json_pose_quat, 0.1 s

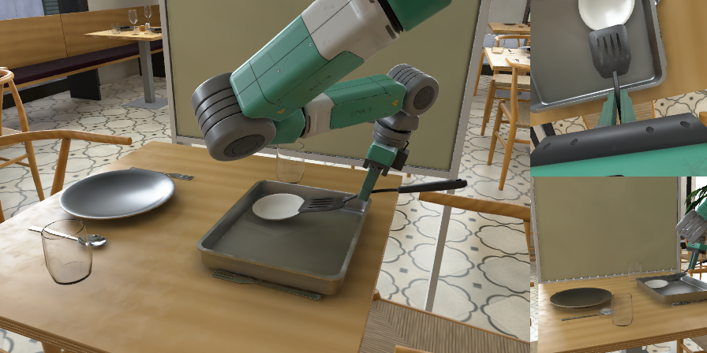R 112 -258 97, 27 -1 -96, -3 -100 0, 8. Base. Camera 20 574 497, 32 -86 -41, -94 -35 0
{"arm": {"position": [0.112, -0.258, 0.097], "rotation": [0.003, 0.991, -0.017, 0.135], "gripper": 0.008}, "base": [0.000, 0.000, 0.000]}

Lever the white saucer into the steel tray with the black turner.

{"arm": {"position": [0.132, -0.244, 0.097], "rotation": [-0.021, 0.983, 0.059, 0.171], "gripper": 0.000}}
